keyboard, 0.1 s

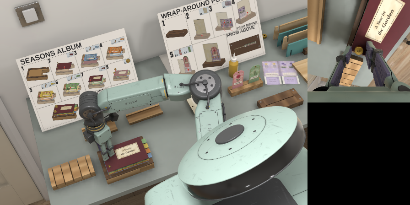R -290 1261 872, 0 100 0, 67 0 -74, 36. Base. Camera 1337, -7 76 65, 100 9 0

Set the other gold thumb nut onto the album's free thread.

> r2
